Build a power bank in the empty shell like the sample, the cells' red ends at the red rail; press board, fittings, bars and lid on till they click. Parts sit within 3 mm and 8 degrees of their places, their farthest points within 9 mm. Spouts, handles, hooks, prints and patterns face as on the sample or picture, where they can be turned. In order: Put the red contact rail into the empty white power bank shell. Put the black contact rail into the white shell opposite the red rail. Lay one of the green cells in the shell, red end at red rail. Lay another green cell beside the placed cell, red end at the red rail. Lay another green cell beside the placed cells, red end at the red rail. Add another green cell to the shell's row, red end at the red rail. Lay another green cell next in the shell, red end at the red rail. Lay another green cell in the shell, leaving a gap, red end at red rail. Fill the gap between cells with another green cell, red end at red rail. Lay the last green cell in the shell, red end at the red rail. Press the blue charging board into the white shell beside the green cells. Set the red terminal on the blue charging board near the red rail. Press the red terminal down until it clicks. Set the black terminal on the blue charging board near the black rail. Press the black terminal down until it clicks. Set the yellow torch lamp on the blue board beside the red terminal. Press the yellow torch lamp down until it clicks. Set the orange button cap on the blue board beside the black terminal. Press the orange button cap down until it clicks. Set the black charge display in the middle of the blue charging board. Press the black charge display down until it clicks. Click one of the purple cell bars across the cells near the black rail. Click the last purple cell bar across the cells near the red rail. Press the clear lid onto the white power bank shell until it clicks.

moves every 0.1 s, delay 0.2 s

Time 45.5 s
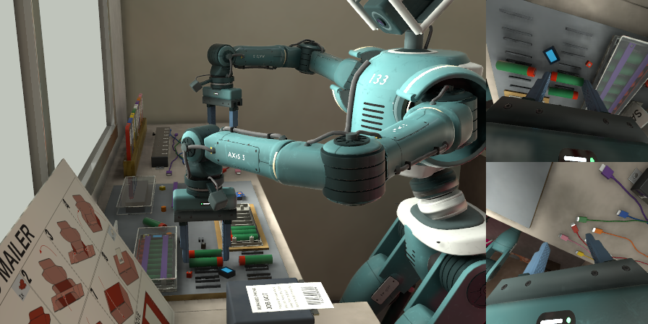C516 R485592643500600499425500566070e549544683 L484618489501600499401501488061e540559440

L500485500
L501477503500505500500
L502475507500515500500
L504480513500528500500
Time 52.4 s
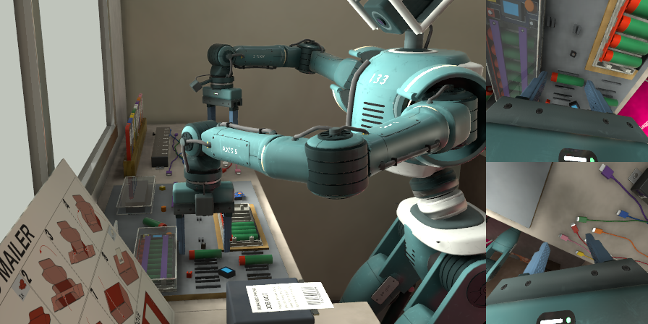C516 R485592643500600499425500566070e549544683 L483618498501600499599500511072e535558445

L500500500500500500460
L500500500500500500460
L500500500500500500460
L500500500500500500460
L500500500500500500490
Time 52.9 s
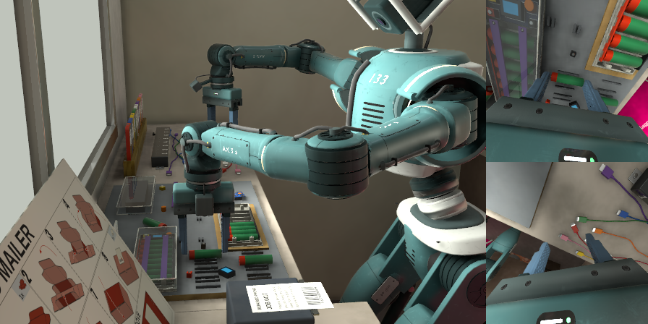C516 R485592643500600499425500566070e549544683 L483618498500600499599500511062e535558445

L500500500500500500490
L500495500500500500490
L500485500
L502477505
L506475515
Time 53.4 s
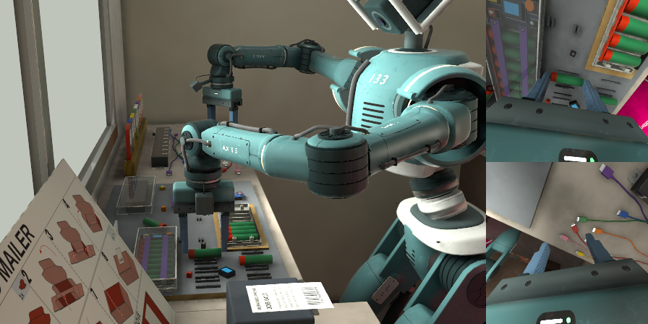C516 R485592643500600499425500566070e549544683 L483616498501600499599500511061e535558445

L512480528
L516490540e485493518
L519498547e483496522
L520500549e482498525
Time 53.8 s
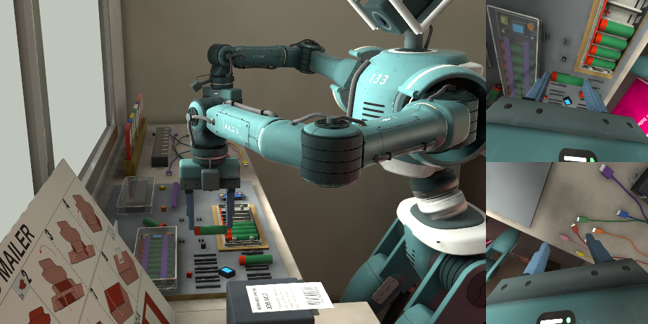C516 R485592643500600499425500566070e549544683 L486608504500600499599500511061e533555447

L520502548
L518505546
L515507538
L510509526
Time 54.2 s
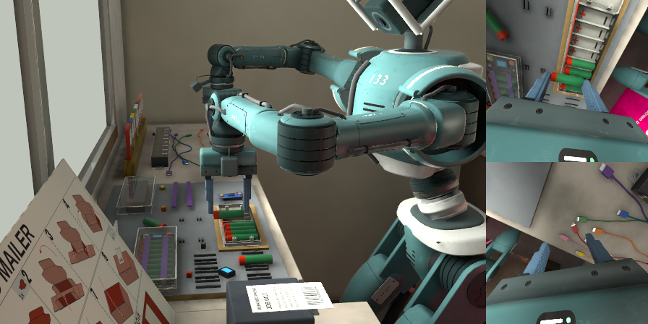C516 R485592643500600499425500566070e549544683 L493607524500600498599500511061e526554457

L506507514
hold
hold
hold
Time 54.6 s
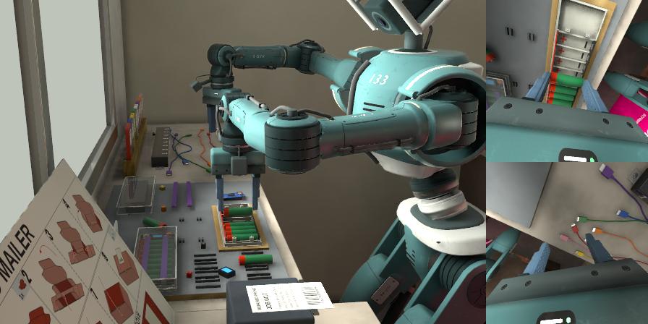C516 R485592643500600499425500566070e549544683 L498611537500600499599500511061e521556466

L500503500
L500507500
L500509500
L500509500
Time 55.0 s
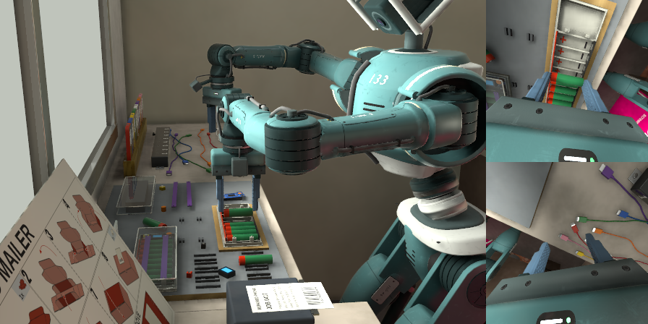C516 R485592643500600499425500566070e549544683 L498612537500600499599500511061e521556466

L500508500
L499506500
L499504500
L500503500
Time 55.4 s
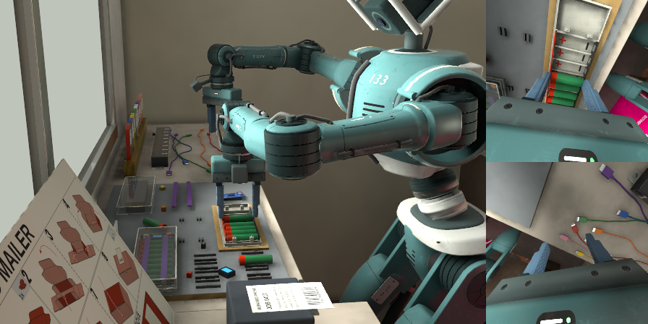C516 R485592643500600499425500566070e549544683 L498615537500600499599500511061e521558466

hold
hold
L500500500500499500510
L500500500500499500508
L500500500500500500500
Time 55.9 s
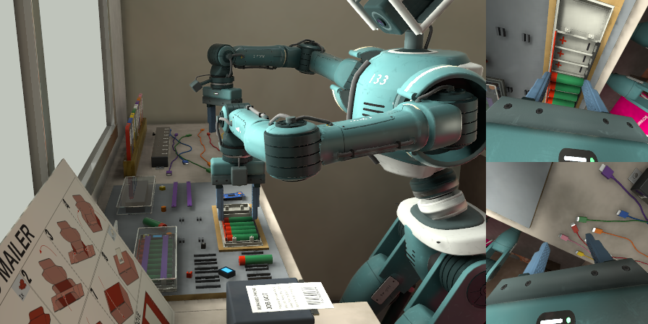C516 R485592643500600499425500566070e549544683 L498616537500600499599500511061e521559466

hold
hold
L500496500
L500492500
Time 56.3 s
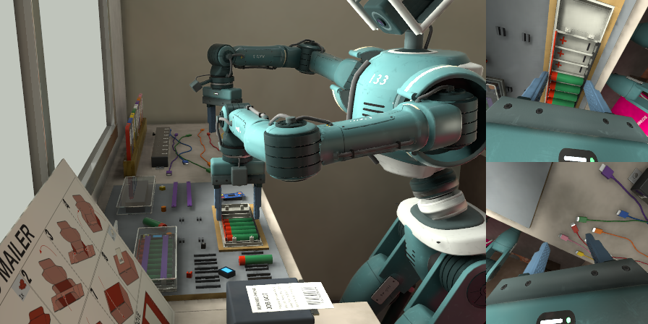C516 R485592643500600499425500566070e549544683 L498616537500600499599500512069e521559466

L500493500
hold
hold
hold
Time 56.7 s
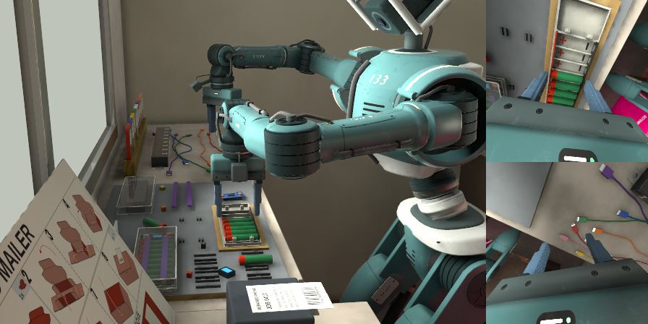C516 R485592643500600499425500566070e549544683 L498614537500600499599500512069e521558466

L492483490498502501460
L483469479496505502460
L472475467493509503461
L465492459491511503500e505485490
L461500455490512503500
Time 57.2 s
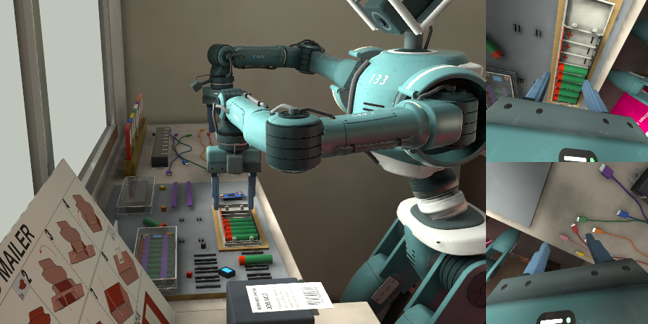C516 R485592643500600499425500566070e549544683 L494607533499600496600502509057e522554464

L460500454490512504500
L461500454489512504500
L461500454489511503500
L460500454489511502500
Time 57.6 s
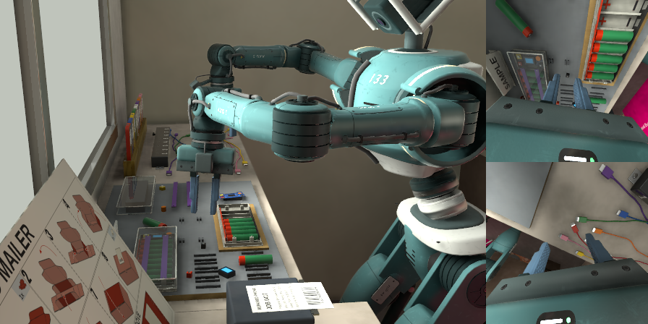C516 R485592643499600499425500566070e549544683 L479605514493598483599506491027e524549460

L460500454489512502500
L460500455488512502500e499494503
L461500455488511502500
L462504457489510501500
